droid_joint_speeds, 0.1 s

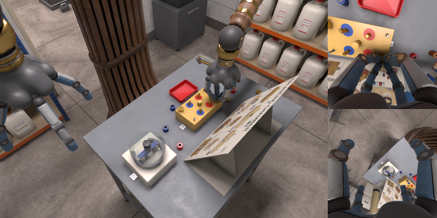R joints 107 106 -84 117 107 -88 -73, 412 -627 373, 0 0 -100, 10 99 0, 195, tips 0 -110 179, 109 0 179, 0 109 179, -109 0 179. L joints 15 95 -115 101 -89 65 -135, 598 -54 91, 0 0 -100, -77 64 0, 13, tips 0 17 179, 17 -3 179, -1 -16 179, -16 2 179. Torso joints 400. Base. Camera 868 -687 816, -43 46 -78, 76 65 -5

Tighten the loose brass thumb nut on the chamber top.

[0.00, 0.00, 0.00, 0.01, 0.00, 0.00, 0.00, 0.00, 0.000, 0.000, 0.000, 0.000, 0.000, 0.000, 0.000, 0.000, 0.000, 0.000, 0.000, 0.000, 0.01, 0.00, 0.00, 0.01, -0.02, -0.01, -1.67, 0.93, 0.000, 0.000, 0.000, 0.000, 0.000, 0.000, 0.000, 0.000, 0.000, 0.000, 0.000, 0.000, 0.000, 0.000, 0.000, 0.00]
